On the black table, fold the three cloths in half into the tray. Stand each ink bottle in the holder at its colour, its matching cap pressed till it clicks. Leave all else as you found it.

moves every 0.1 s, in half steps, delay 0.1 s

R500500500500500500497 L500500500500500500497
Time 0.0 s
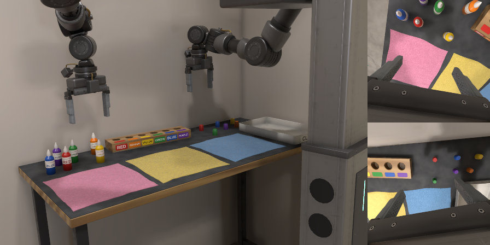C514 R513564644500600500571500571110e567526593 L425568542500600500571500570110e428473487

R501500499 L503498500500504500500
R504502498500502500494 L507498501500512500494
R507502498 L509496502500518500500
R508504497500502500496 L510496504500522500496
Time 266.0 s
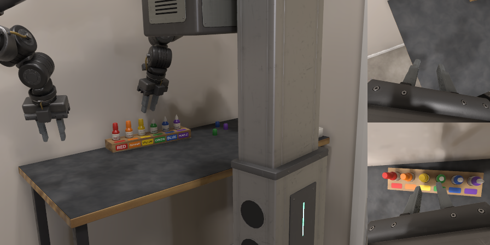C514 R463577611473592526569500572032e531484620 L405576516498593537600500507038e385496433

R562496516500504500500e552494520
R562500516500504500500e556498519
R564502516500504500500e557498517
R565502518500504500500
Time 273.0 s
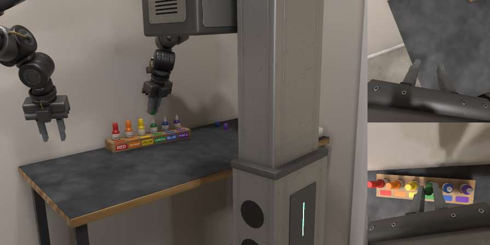C514 R465582621473593526569500572018e535485622 L405576516498593537600500507038e385496433

hold
R500500500
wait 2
R500502500
R501506499
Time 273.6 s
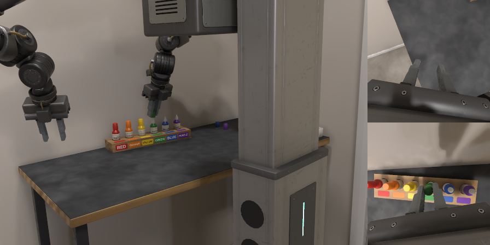C514 R465584621473593526569500572018e534487621 L405576516498593537600500507038e385496433

R501510499
R500512500
R500514500
R500514500
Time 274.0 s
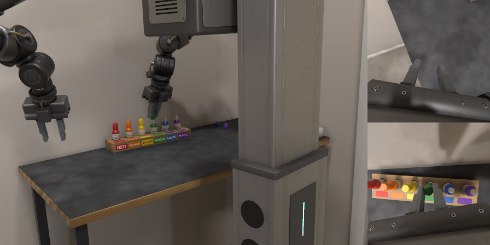C514 R465586621473593526569500572018e534488621 L405576516498593537600500507038e385496433

R500514500
R500512500e494502497
R501508499
R500506500
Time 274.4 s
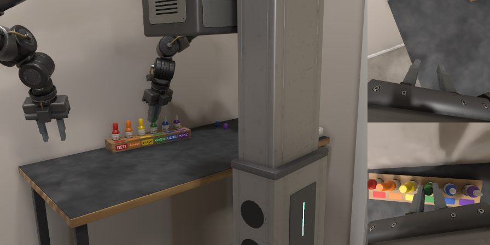C514 R465589621473593526569500572018e534490620 L405576516498593537600500507038e385496433

R500506500
R501508501
R501508501
R501510501
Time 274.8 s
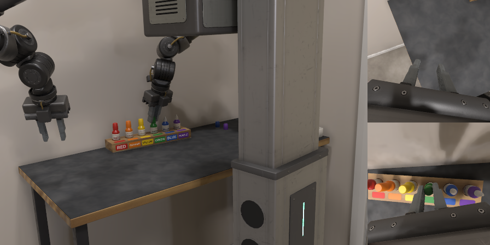C514 R465589621473593526569500572018e533490620 L405576516498593537600500507038e385496433

R501514501
R501516501
R501520501
R500522503
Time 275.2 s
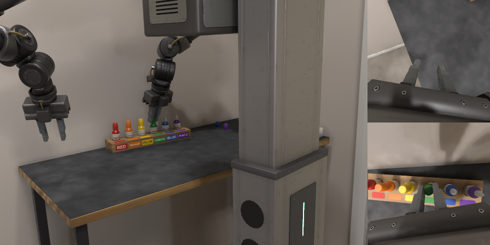C514 R465590621473592527569500572018e533490620 L405576515498593537600500507038e385496433

R500524503
R500526503
hold
hold
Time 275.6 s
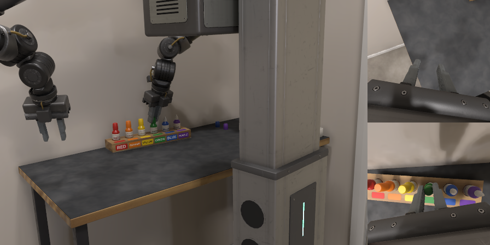C514 R465590621473592527569500572018e533491619 L405576515497593537600500507038e385497433

R501520501
R501512501
R500504500
R501498499
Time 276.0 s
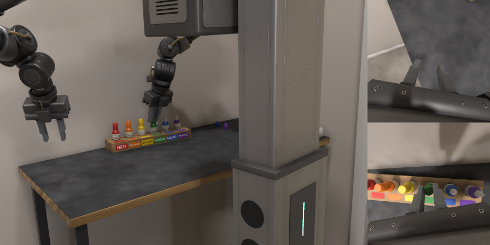C514 R465590621473593526569500572018e534491620 L405576516498593537600500507038e385497433

R501494499
R501492499
hold
hold
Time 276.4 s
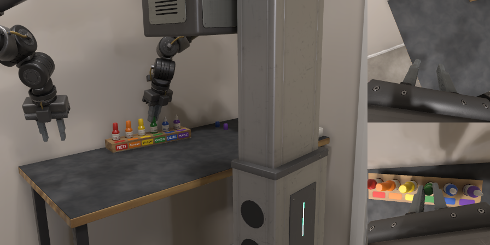C514 R465589621473593526569500572018e534490620 L405576516498593537600500507038e385497433

hold
R500504500
R501508501500500500514
hold
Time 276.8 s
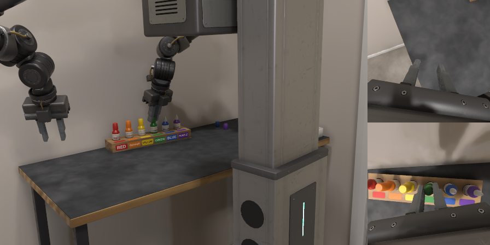C514 R465589621473593526569500572018e534490620 L405576516498593537600500507038e385496433

hold
hold
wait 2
R503492497
R505484494
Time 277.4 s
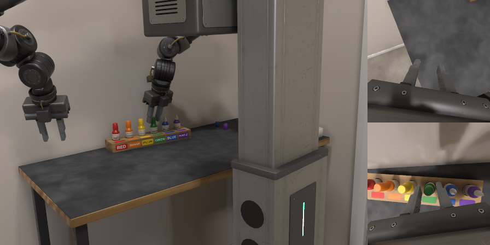C514 R465590621473593526569500572032e534491620 L405576516498593537600500507038e385497433

R507476493
R507472493e503478508
R508466491e505474510
R511464491e508476510
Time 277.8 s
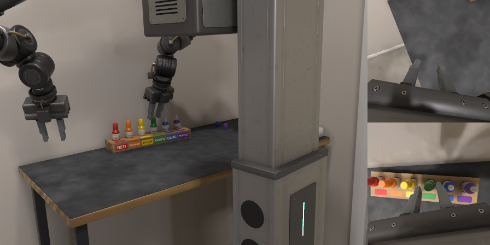C514 R467585619473593526569500572032e535488621 L405576516498593537600500507038e385497433

R517468494e516480512
R524472500e520480513
R537478513500502500500
R548482525
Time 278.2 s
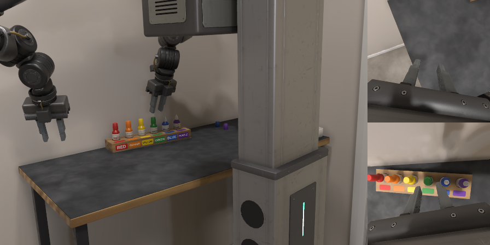C514 R470579618473593526569500572032e538483623 L405576516498593537600500507038e385497433

R554488530499502499500
R552494534499504499500
R553500537
R550504537500504500500e550490511
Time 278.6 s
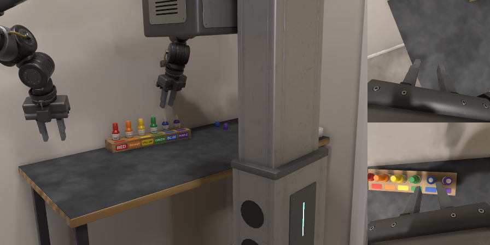C514 R480576624474593526571500571032e549481627 L405576516498593537600500507038e385497433

R550504540500504500500
R553506543500504500500
R556508543500506500500
R556510543500506500500
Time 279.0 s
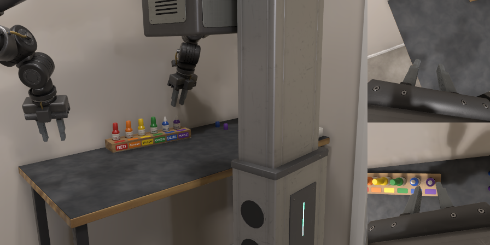C514 R491577632475593527573500569032e560479629 L405576516498593537600500507038e385496433

R556510546500504500500
R554510544500504500500e548494501
R554512544500506500500e544494499
R556512546500506500500e545496498
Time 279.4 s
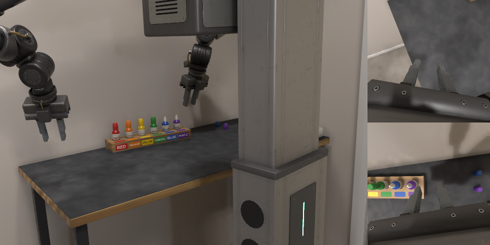C514 R503579641476593528575500566032e571479629 L405576516498593537600500507038e385497433

R562516548499506499500e547498497
R562516548500506500500
R560520547500506500500
R557522544
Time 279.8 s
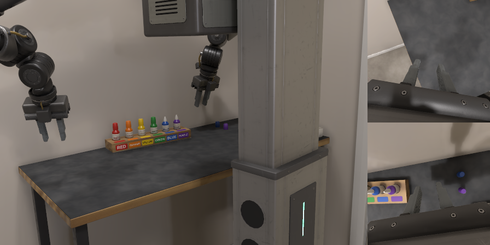C514 R515582651477593528578500563032e580479628 L405576516498593537600500507038e385497433

R553524543500504500500
R547524540500504500500
R541526535500504500500
R532526530
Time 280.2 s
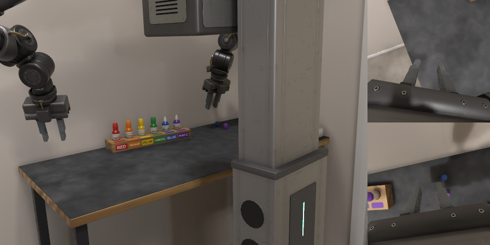C514 R526587660478593529580500560032e587481627 L405576516498593537600500507038e385497433

R527530524500502500500e496510499
R518532522
R508536521
R505542518
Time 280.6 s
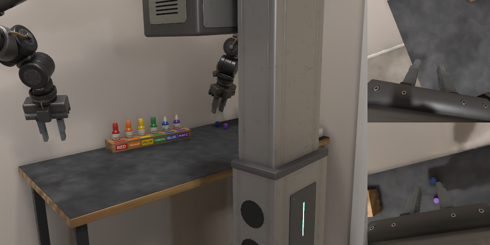C514 R532593666478593529581500559032e586484626 L405576516498593537600500507038e385497433

R501544514
R498540509
R496534504
R497530503
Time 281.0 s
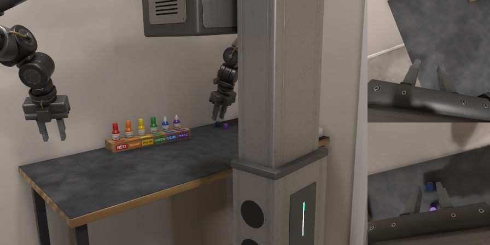C514 R532602669479593529581500559032e582490625 L405576516498593537600500507038e385497433

R499526501
R499520501
R500514500
hold
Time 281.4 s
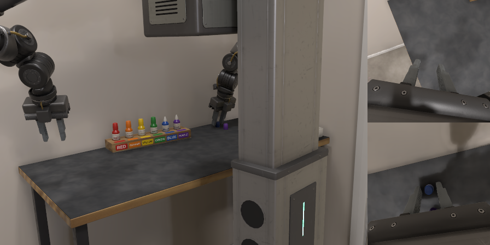C514 R532608669479593529581500559032e579495624 L405576516498593537600500507038e385497433

hold
hold
R500498500500500500468
hold
hold
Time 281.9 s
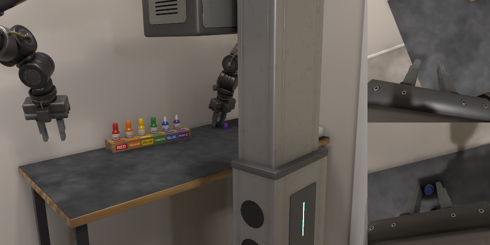C514 R532608669479593529581500559028e578495624 L405576516498593537600500507038e385497433

hold
hold
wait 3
R500486500
R500474500
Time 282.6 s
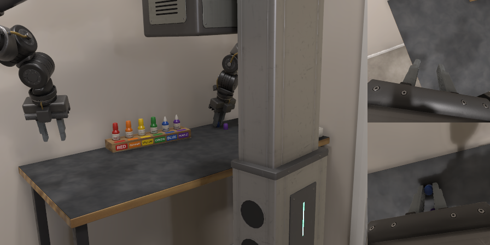C514 R532608669479593529580500559018e578495624 L405576516498593537600500507038e385497433

R500464500
R499460499e515466508
R497456497e513464509
R493458493
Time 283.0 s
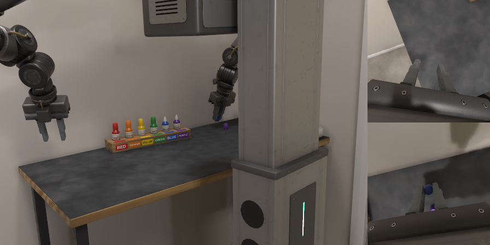C514 R531600669478593529581500559018e581490625 L405576516498593537600500507038e385497433

R485458486500498500500
R475456480
R465456470
R456456465499498499500
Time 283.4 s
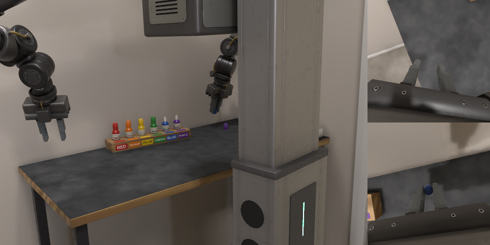C514 R528591666478593529580500560018e584484627 L405576516498593537600500507038e385497433

R450460460
R447466457500496500500e478484507
R449472458500496500500e472484507
R449474458500496500500
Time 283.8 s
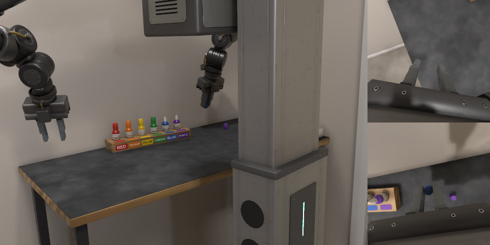C514 R517583658478593528579500562018e582480628 L405576516498593537600500507038e385496433

R444476454500494500500
R444478454500494500500
R441482454500492500500
R443486453499492499500e449498502
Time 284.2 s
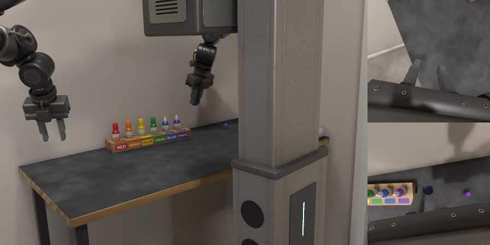C514 R506578649477593528576500565018e575478629 L405576516498593537600500507038e385496433

R443490456500492500500e448498501
R443492456500492500500e446498500
R444494457500492500500
R447496460500494500500
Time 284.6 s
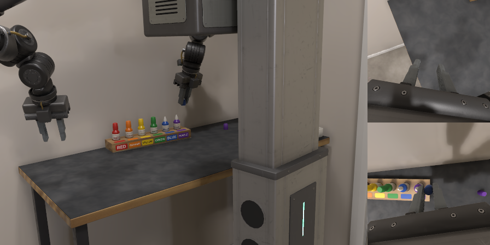C514 R494576640475593526572500569018e564478629 L405576516498593537600500507038e385497433

R446498461500494500500
R449500464
R450506465500496500500
R458512469e453508489
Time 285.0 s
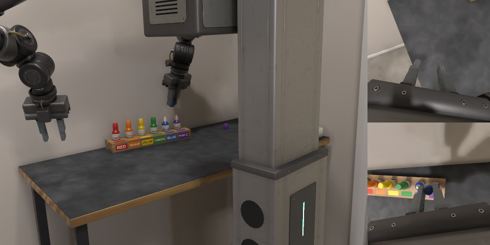C514 R483576632475593525570500572018e554480628 L405576516498593537600500507038e385497433

R469516477
R481522485
R491528492
R497530497
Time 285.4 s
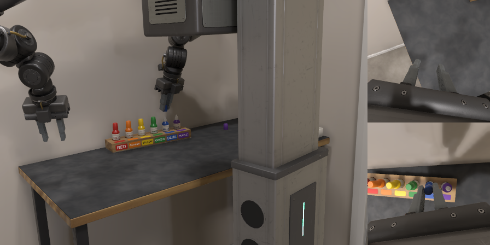C514 R477580627475593525569500572018e546482626 L405576516498593537600500507038e385496433

R499520501
hold
R500500500
hold
hold
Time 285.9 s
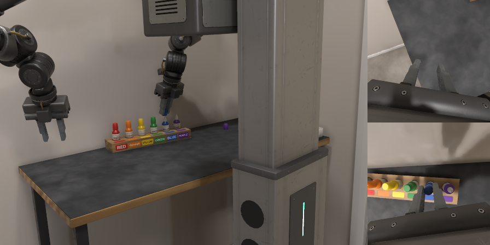C514 R476584627474593525569500572018e545485625 L405576516498593537600500507038e385496433

R501502499
R501506499
R501510499
R500512500
R500514500
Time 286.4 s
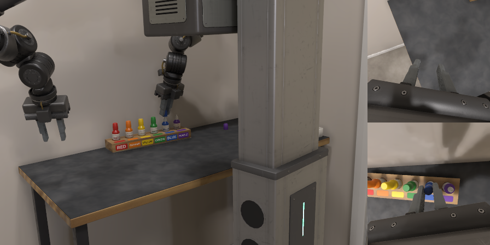C514 R477585627474593525569500572018e545486625 L405576516498593537600500507038e385496433

R500514500
R501512499
R501510499
R500510500
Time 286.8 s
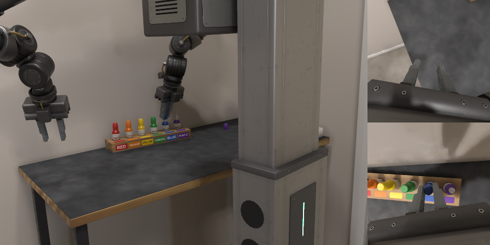C514 R477588627474593525569500572018e545488624 L405576516498593537600500507038e385496433

R500508500
R500506500
R500506500
R500508500
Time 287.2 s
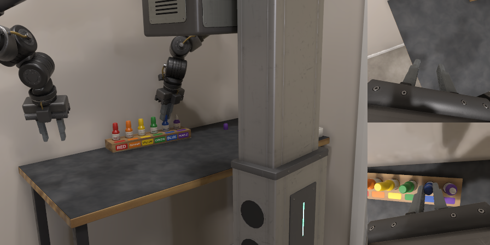C514 R477589627474593525569500572018e545489624 L405576516498593537600500507038e385496433

R500510500
R500514500
R499516501
R500520503
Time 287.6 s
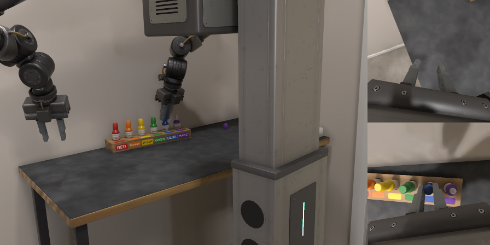C514 R476589627474593526569500572018e544489624 L405576515498593537600500507038e385496433

R501522501
R501526501
R500528503
hold
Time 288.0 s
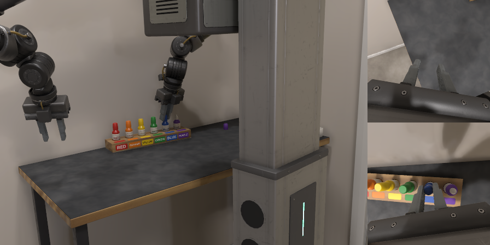C514 R476589627474593526569500572018e545490623 L405576515498593537600500507038e385496433

hold
hold
R501518501e494502497
R501512501e494496500
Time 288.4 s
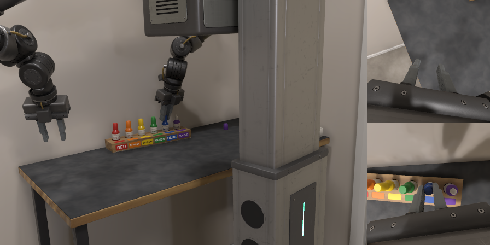C514 R476590627474593526569500572018e544490623 L405576515498593537600500507038e385497433

R501504499
R501498499
R501494499
R501492499
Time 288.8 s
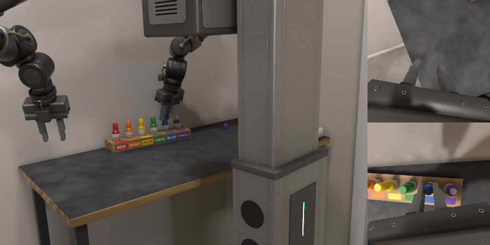C514 R476590627474593525569500572018e544489624 L405576516498593537600500507038e385497433

hold
hold
hold
hold
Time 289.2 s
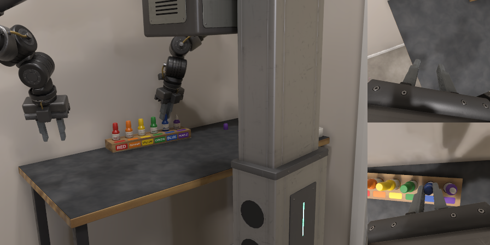C514 R476589627474593525569500572018e544488624 L405576516498593537600500507038e385497433

hold
R501502499
R501506499500500500514
hold
hold
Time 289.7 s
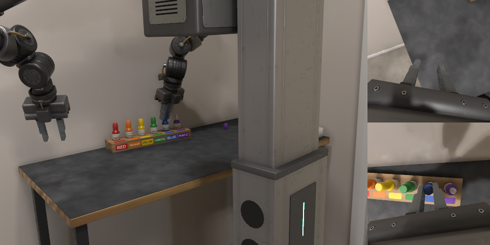C514 R476589627474593525569500572018e544488624 L405576516498593537600500507038e385497433

hold
R500500500
hold
hold
hold
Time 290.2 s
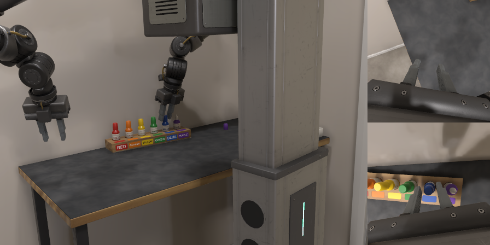C514 R477590627474593525569500572032e544489624 L405576516498593537600500507038e385497433

R503492497
R506484497
R507476495
R508470494
R509466490
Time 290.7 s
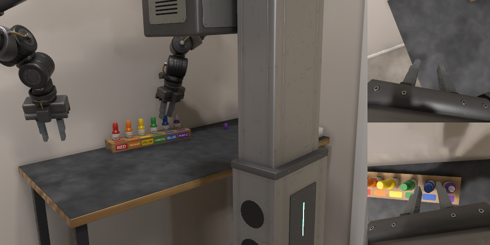C514 R477587626474593525569500572032e545487625 L405576516498593537600500507038e385497433

R511464491
R518468495
R527474497
R541480505499504499500e533478511
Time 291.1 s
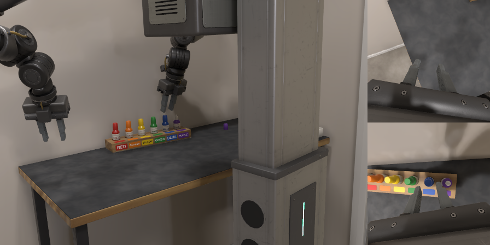C514 R480580625474593525569500572032e549483626 L405576516498593537600500507038e385497433

R555482517500506500500e546476512
R560488523500508500500
R561496526500508500500
R558504529499510499500
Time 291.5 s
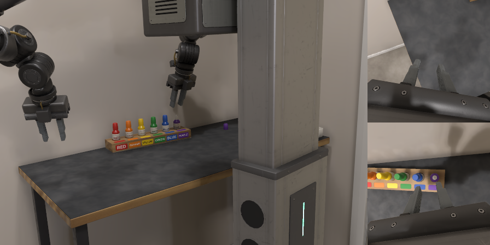C514 R490576627475593526572500570032e558479629 L405576516498593537600500507038e385496433

R558508531499510499500
R557512533500512500500
R559516533500512500500
R561516534500512500500e551500498
